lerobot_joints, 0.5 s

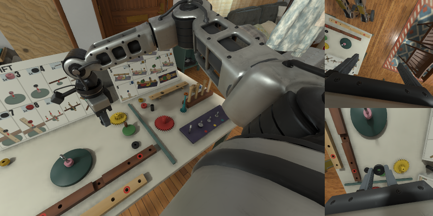R joints 101 32 -112 94 -81 74 -28, 470 -139 138, 0 0 -100, 100 -6 0, 30. L joints -4 143 20 67 139 -116 1, 340 406 547, 0 0 -100, 0 100 0, 110. Torso joints 423. Base. Head -45 44. Camera 98 -58 501, 51 -51 -69, -71 -71 0
{"right_j1.pos": 101.5, "right_j2.pos": 32.2, "right_j3.pos": -111.6, "right_j4.pos": 93.7, "right_j5.pos": -80.9, "right_j6.pos": 74.2, "right_j7.pos": -28.3, "right_grip.pos": 28, "left_j1.pos": -4.2, "left_j2.pos": 142.9, "left_j3.pos": 19.8, "left_j4.pos": 67.1, "left_j5.pos": 139.0, "left_j6.pos": -115.7, "left_j7.pos": 1.0, "left_grip.pos": 100, "t1.pos": 423.3, "forward.pos": 0.0, "left.pos": 0.0, "turn_left.pos": 0.0, "pan.pos": -44.9, "tilt.pos": 43.7}

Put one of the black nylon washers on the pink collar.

{"right_j1.pos": 98.0, "right_j2.pos": 10.8, "right_j3.pos": -107.6, "right_j4.pos": 78.8, "right_j5.pos": -78.8, "right_j6.pos": 76.0, "right_j7.pos": -17.7, "right_grip.pos": 0, "left_j1.pos": -4.2, "left_j2.pos": 142.9, "left_j3.pos": 19.8, "left_j4.pos": 67.1, "left_j5.pos": 139.0, "left_j6.pos": -115.7, "left_j7.pos": 1.0, "left_grip.pos": 100, "t1.pos": 423.3, "forward.pos": 0.0, "left.pos": 0.0, "turn_left.pos": 0.0, "pan.pos": -44.8, "tilt.pos": 43.6}
